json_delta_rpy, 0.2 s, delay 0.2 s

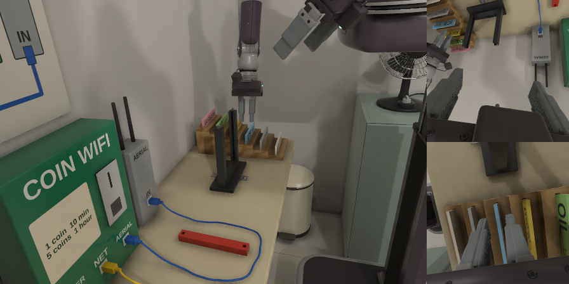R 412 -32 129, -1 27 -96, 100 0 -1, 23. L 234 313 404, 61 -29 -73, 45 89 2, 94. Camera 200 915 483, 31 -86 -41, -95 -30 -7

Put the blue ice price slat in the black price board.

{"right": {"position": {"x": -0.3, "y": 0.0, "z": -20.2}}}
